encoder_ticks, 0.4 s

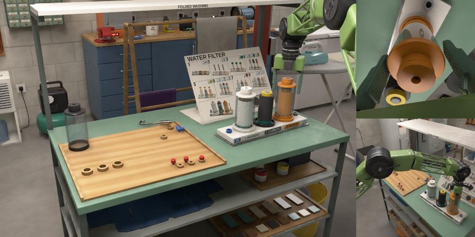R joints 20 48 64 0 69 23, 987 -341 154, 1 0 -100, -69 -73 0, 85. Torso joints 546. Base. Camera -148 559 592, 87 -33 -38, -36 -93 0
2278,2589,2771,2048,2828,2311,85,546,0,0,2048

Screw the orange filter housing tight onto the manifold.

2278,2587,2775,2046,2824,1883,85,546,0,0,2048
